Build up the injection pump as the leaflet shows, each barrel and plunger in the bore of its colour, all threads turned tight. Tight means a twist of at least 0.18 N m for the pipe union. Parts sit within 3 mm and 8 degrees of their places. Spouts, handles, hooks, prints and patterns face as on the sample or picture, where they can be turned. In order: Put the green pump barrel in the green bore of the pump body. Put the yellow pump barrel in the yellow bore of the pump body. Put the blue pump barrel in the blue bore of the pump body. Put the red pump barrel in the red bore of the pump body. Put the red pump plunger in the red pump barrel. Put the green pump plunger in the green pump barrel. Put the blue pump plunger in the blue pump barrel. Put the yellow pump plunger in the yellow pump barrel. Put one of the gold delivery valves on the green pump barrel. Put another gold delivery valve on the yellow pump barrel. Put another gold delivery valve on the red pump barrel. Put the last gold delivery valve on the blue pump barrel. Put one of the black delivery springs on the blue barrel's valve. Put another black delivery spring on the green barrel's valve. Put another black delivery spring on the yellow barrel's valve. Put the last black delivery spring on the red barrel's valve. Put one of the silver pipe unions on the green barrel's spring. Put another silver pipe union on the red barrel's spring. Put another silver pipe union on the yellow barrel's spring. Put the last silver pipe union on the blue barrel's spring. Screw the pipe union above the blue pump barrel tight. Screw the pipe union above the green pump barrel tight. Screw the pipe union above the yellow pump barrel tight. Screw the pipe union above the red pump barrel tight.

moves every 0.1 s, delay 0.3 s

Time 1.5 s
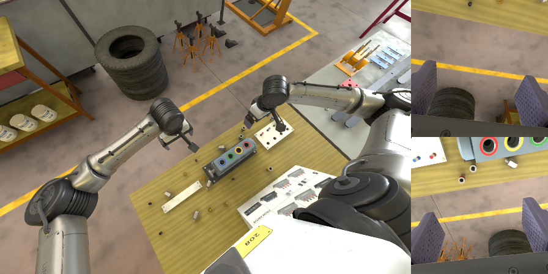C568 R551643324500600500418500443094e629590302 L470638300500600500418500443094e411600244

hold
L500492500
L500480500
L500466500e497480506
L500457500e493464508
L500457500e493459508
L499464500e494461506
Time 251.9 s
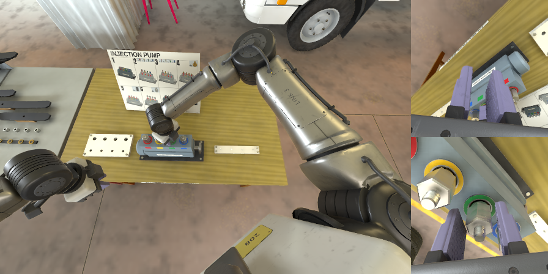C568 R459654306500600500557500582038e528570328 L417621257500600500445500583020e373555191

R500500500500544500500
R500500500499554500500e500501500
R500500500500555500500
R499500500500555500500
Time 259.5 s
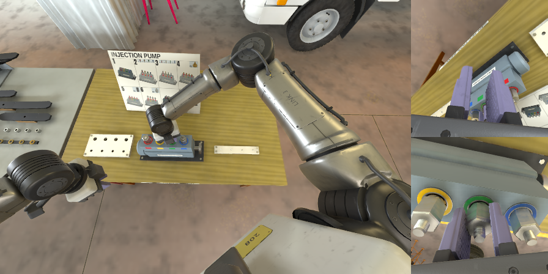C568 R458656307501600500597499525026e528573328 L417622257500600500445500583020e373555191

R500500500500556500500e500500500
R500500500500556500500
R500500500500557500500
R500500500500557500500
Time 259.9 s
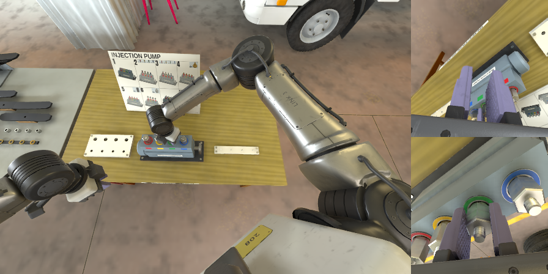C568 R458656307501600500586500449026e529575328 L417622257500600500445500583020e373556191

R500500500500556500500e501504500
R500500500500556500500
R500500500500556500500e500501500
R500500500500556500500
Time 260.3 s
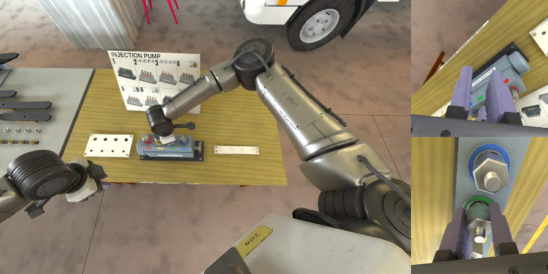C568 R459656307501600500533500406026e529576328 L417622257500600500445500583020e373556191

R500500500500556500500
R500500500500556500500
R500500500500557500500e502505500
R500500500500556500500
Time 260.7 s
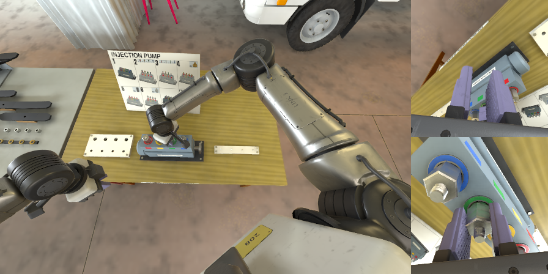C568 R459656306500600500447500415026e530577329 L417622257500600500445500583020e373556191

R500500500500556500500e501503500
R500500500500556500500
R500500500500556500500
R500500500500556500500e502505500
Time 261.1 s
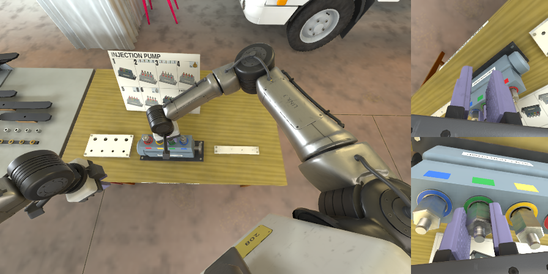C568 R458656306500600500402500478026e531580329 L417622257500600500445500583020e373556191

R500500500500553500500
R500500500500534500500
R500500500500514500500
hold
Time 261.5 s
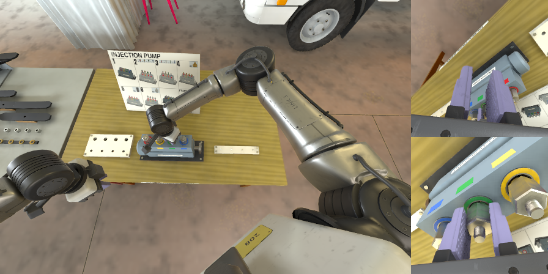C568 R458656306500600500416500554026e532582329 L417622257500600500445500583020e373556191

hold
R500500500500499500512
hold
R500500500500495500500
R500500500500489500500
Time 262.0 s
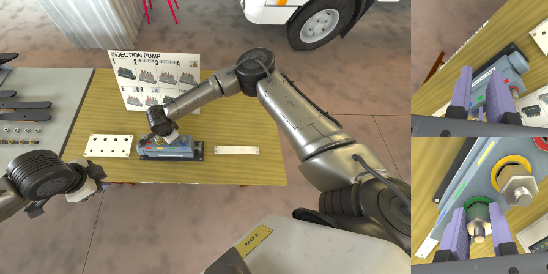C568 R458656306500600500429500571026e532583329 L417622257500600500445500583020e373556191

R500500500500472500500e498495500
R500500500500455500500
R500500500500446500500
R500500500500445500500e497493500
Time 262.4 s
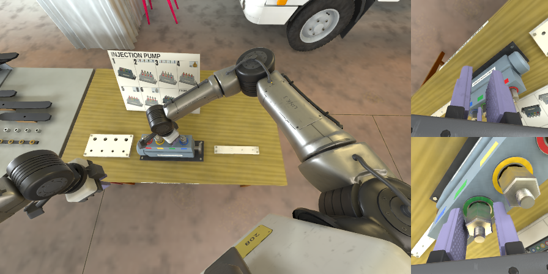C568 R458656306500600500424500565038e532583329 L417622257500600500445500583020e373556191

R500500500500444500500
R500500500500444500500
R500500500500444500500e497493500
R500500500500444500500
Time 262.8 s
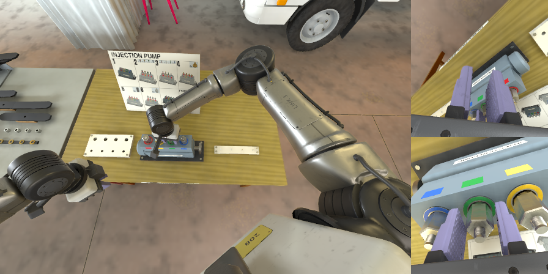C568 R459656306500600500400500502038e531581329 L417622257500600500445500583020e373556191

R499499500500444500500
R500500499500444500500
R500500500500444500500e499496500
R501500500500444500500
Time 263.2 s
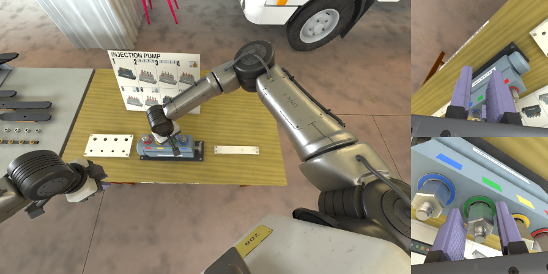C568 R458656307500600500428500430038e530578329 L417622257500600500445500583020e373556191

R500500500500444500500e498492500
R500500500500444500500
R500500500501444500500
R500500500500444500500
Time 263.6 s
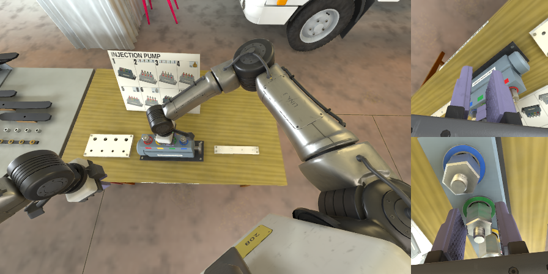C568 R458656306500600500500500400038e530577329 L417622257500600500445500583020e373556191

R500500500500444500500e499494500
R500500500500444500500
R499499500500443500500
R500500500500444500500e497497499
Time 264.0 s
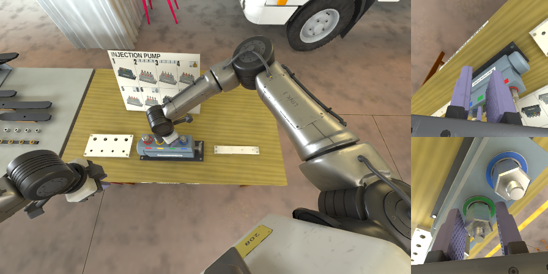C568 R459656306500600500571500430038e529575328 L417622257500600500445500583020e373556191

R500500500500444500500
R500500500500444500500
R500501500500444500500e500499500
R500500500500444501500
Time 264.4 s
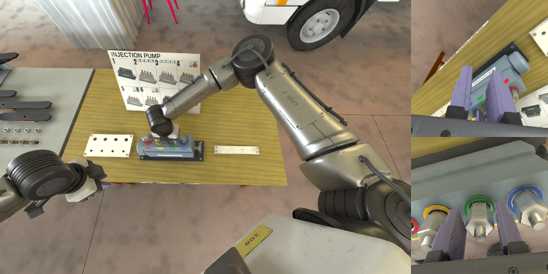C568 R458656306500600500600500501038e528574328 L417622257500600500445500583020e373556191

R500500500500444501500e499494500
R500500500500447500500
R500500500500466500500
R500499500500486500500
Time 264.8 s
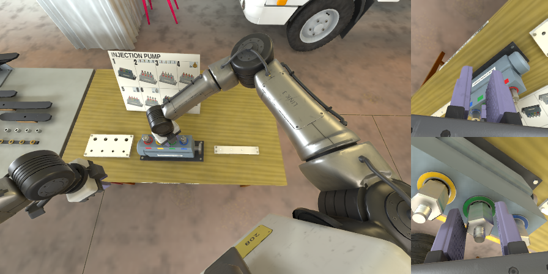C568 R458657306500600500569500572038e528573328 L417622257500600500445500583020e373556191

hold
hold
R500500500500499500462
hold
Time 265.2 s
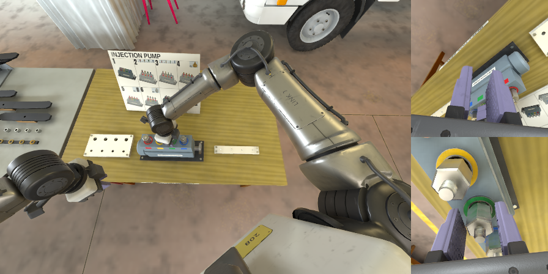C568 R458656306500600500526500597038e527572328 L417622257500600500445500583020e373556191

R500500501500502500500
R500500501500509500500
R500500500500527500500
R500500500500544500500e500501500
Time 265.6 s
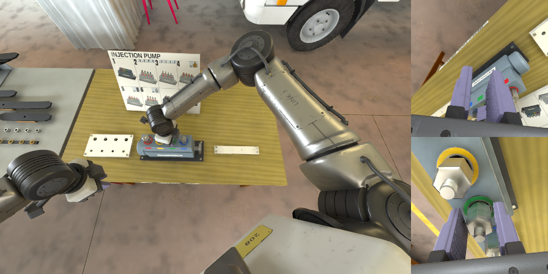C568 R459656306500600500525500597029e527572328 L417622257500600500445500583020e373556191

R500500500500553500500
R500500500500555500500
R500500500500555500500e500501500
R500500500500555500500
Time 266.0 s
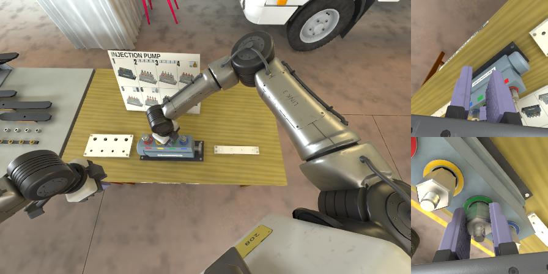C568 R458656306500600500563500577026e528572328 L417622257500600500445500583020e373556191

R500500500500554500500
R500500500500554500500
R500500500500555500500e501503500
R500500500500555500500
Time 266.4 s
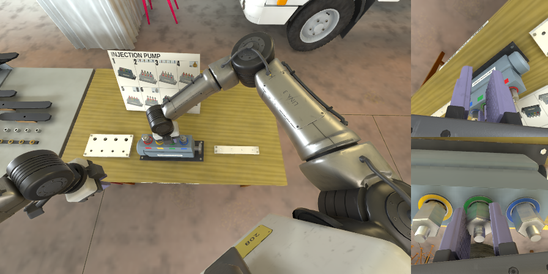C568 R458656306500600500599500511026e528573328 L417622257500600500445500583020e373556191

R500500500500555500500e500500500
R500500500500555500500
R500500500500555500500
R500500500500554501500e504504501
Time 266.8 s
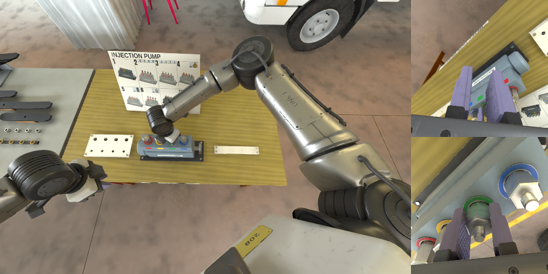C568 R458657306500600500579500438026e529575328 L417622257500600500445500583020e373556191

R500500500500554501500
R500500500500555501500e501504500
R500500500500555501500
R500500500500555501500e501504500
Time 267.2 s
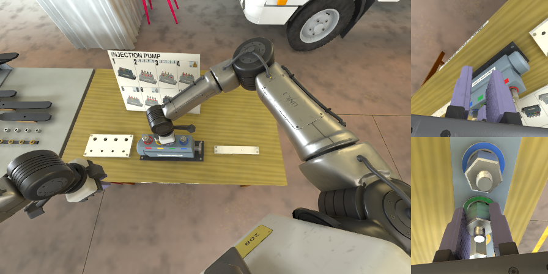C568 R458656306500600500513500401026e529576328 L417622257500600500445500583020e373556191

R500500500500555501500
R500500500500555501500e501504500
R500500500500555501500
R500500500500554501500
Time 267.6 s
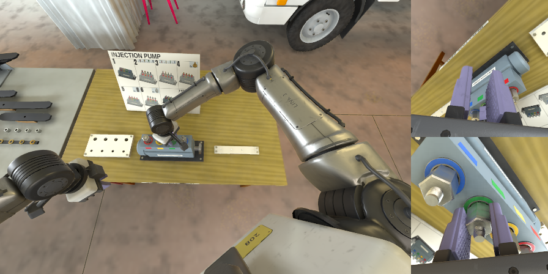C568 R458656307501600500440501420026e530578328 L417622257500600500445500583020e373556191

R500500500500554501500e504504501
R500500500500555501500
R500500500500555501500
R500500500500551501500e502504500
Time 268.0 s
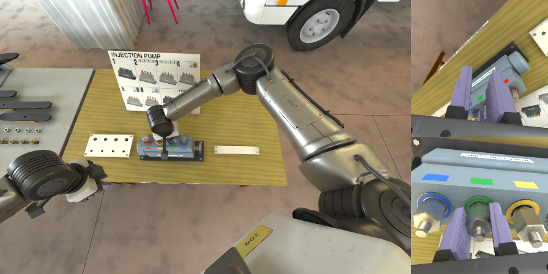C568 R458656307501600500401501484026e531580329 L417622257500600500445500583020e373556191

R500500500500533501500
R500500500500514501500
hold
hold
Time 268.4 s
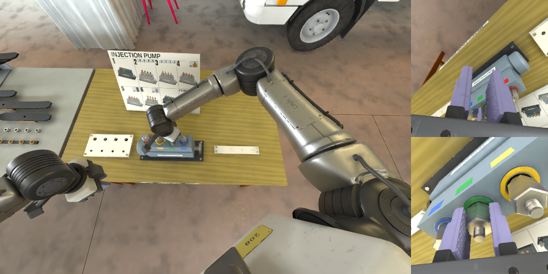C568 R459656306501600500416501554026e532582329 L417622257500600500445500583020e373556191

R500500500500499501512
R500500500500498501500
R500500500500495501500
R500500500500489501500
R500500500500473501500
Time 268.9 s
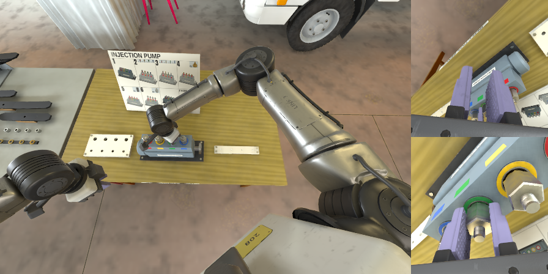C568 R459656306501600500419501559026e532582329 L417622257500600500445500583020e373556191

R500500500500456500500
R500500500501446500500e497493500
R499500500500444500500
R500500500500444500500
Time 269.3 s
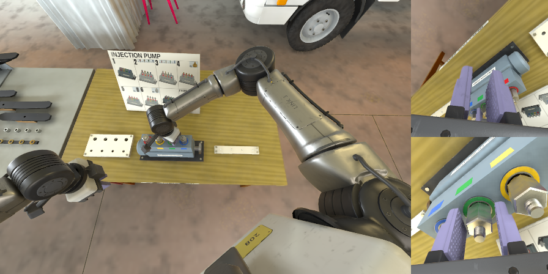C568 R458656306500600500409500543038e532582329 L417622257500600500445500583020e373556191

R500500500500444500500e498494500
R500500500500444500500
R499500500500444500500
R500500500500444500500e498495500
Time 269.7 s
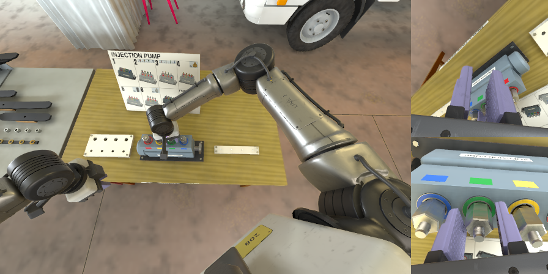C568 R458656307500600500403500477038e531580329 L417622257500600500445500583020e373556191

R501500500500443500500
R500500500500444500500
R500500500500444500500e496494499
R500500500501444500500
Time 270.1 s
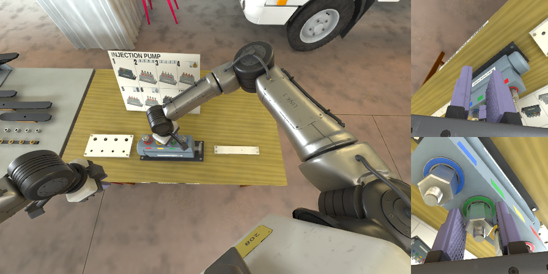C568 R458656307500600500457500410038e530578329 L417622257500600500445500583020e373556191

R500499501501444500500
R500501500500444500500
R500500500500444500500e499497500
R500500500500444500500
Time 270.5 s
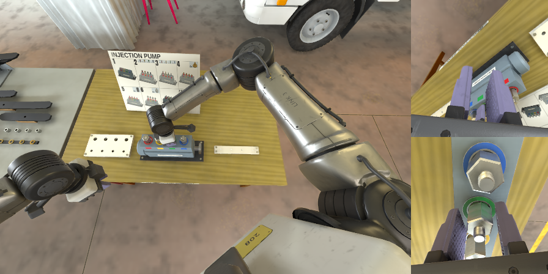C568 R458657307500600500535500406038e529576328 L417622257500600500445500583020e373556191

R500499500500444500500e499495500
R500500500500444500500
R500500500500444500500e496494499
R500501500500443500500
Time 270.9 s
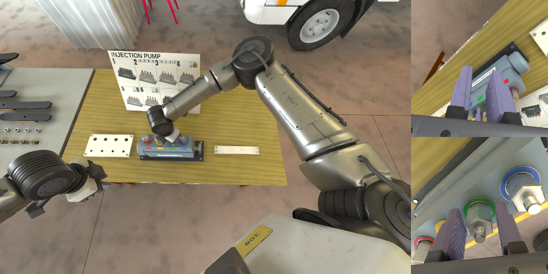C568 R458657307500600500591500459038e529575328 L417622257500600500445500583020e373556191

R500499500500444500500
R500500500500444500500
R500500500500444500500e497496499
R500500500500444500500
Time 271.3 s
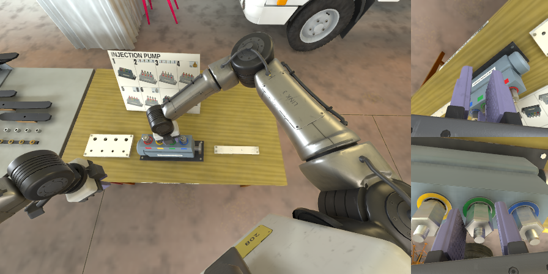C568 R458656307500600500593500536038e528573328 L417622257500600500445500583020e373556191

R500499500500448501500
R500500500500466500500
R500500500500486500500
hold
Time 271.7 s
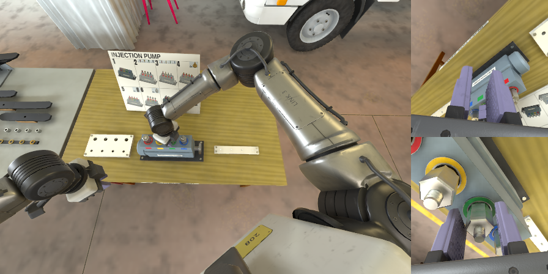C568 R458657307500600500540500592038e527572328 L417622257500600500445500583020e373556191

hold
R501500500500498500462
R501500500501496500500
R501500500501500500500
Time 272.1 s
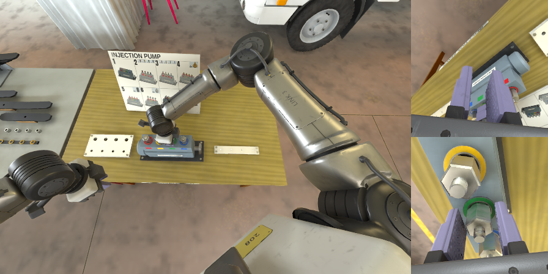C568 R458657307500600500510500599038e527572328 L417622257500600500445500583020e373556191

R500500500500509500500
R500500500500528500500e500500500
R500500500500545500500
R500500500499554501500e502501501
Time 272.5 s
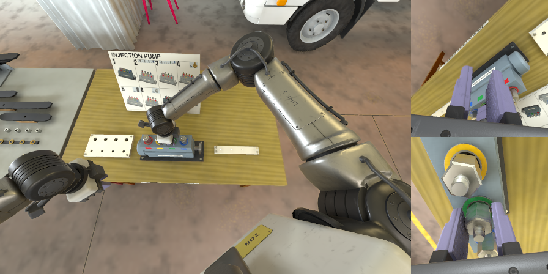C568 R459657307500600501507499600030e527572328 L417622257500600500445500583020e373556191

R500500500499556501500
R500500500499557501500
R500500500499557501500e503502501
R500500500500556501500
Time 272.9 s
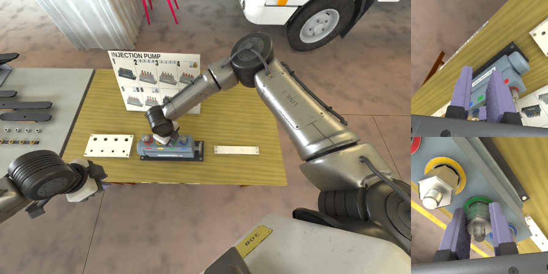C568 R459656306500600501558499581026e528572328 L417622257500600500445500583020e373556191

R500500500500556501500
R500500500500556501500e504504501
R500500501500557501500
R501500501500557501500e503502501
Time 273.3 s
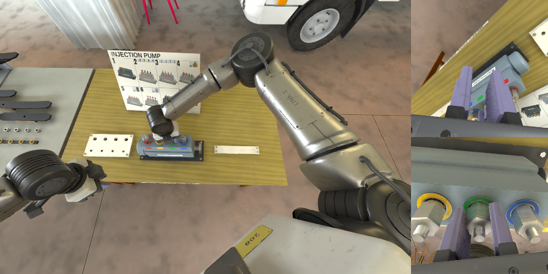C568 R459656306501600501599499515026e528573328 L417621257500600500445500583020e373555191

R501500500500556501500
R501500500500556501500e503502501
R501500500500556501500
R501500500500557501500
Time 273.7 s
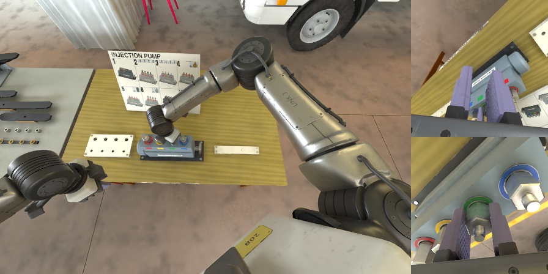C568 R458656306501600500580499439026e529575328 L417622257500600500445500583020e373556191

R501500500500557501500e504504501
R501500500500556501500
R501500500500556501500e504503501
R501500500500557501500
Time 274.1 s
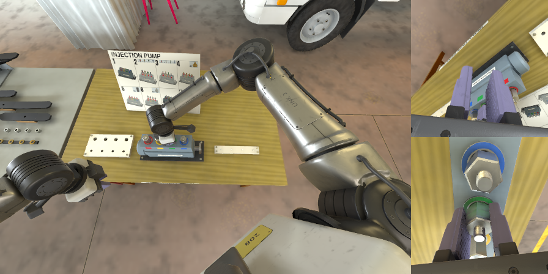C568 R458656306501600500523500403026e530577328 L417621257500600500445500583020e373556191

R501500500501557501500e502505500
R501500500501556501500
R501500500500556501500e501504500
R501500500500556501500
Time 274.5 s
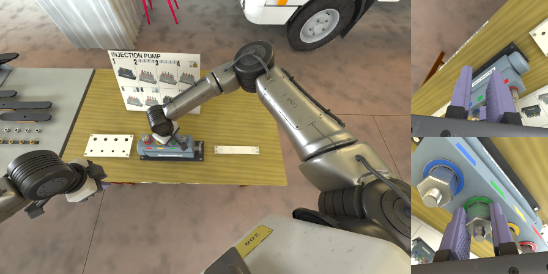C568 R458657307500600500438500422026e530579329 L417622257500600500445500583020e373556191

R501500500500556500500
R501500500500556500500e503506500
R500500500500553500500
R500500500500535500500
